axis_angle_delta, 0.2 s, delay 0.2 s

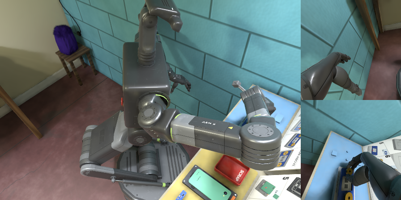R 510 -95 847, -1 1 -100, 92 39 -1, 16, tips 14 31 124, 24 61 126, 6 62 125, -10 43 55, -22 42 51. L 238 325 610, 0 0 -100, -100 0 0, 96, tips 15 12 123, 21 -106 124, 4 -106 125, -13 -107 122, -28 -104 102. Base. Camera 51 -672 1688, -1 66 -75, 99 -8 -9

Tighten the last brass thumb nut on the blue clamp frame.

right position: 0.1 -0.2 0.0; rotation: -0.01 0.00 -1.00 52.5; gripper: 0.1; thumb: 0.2 1.9 -0.6; index: -0.3 -1.1 -0.4; middle: 0.0 -0.9 -0.4; ring: 0.0 0.0 0.0; little: 0.1 -0.1 0.0
left position: 0.0 0.0 0.0
base: 0.0 0.0 0.0
